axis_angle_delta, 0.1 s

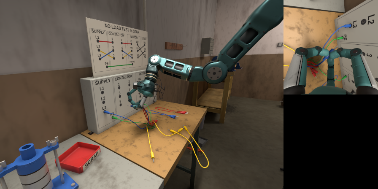R 598 175 144, 55 24 -80, 72 -63 30, 6, tips 0 -14 137, 5 3 132, -12 7 137. Base. Camera 194 667 381, 55 -79 -27, -82 -57 -4

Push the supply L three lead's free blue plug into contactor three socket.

position: 4.4 -2.7 1.4; rotation: 0.03 -0.13 -0.99 13.6; gripper: 0.0; thumb: 0.0 0.5 -0.3; index: 0.1 0.1 0.1; middle: 0.6 -0.3 -0.4
base: 0.0 0.0 0.0
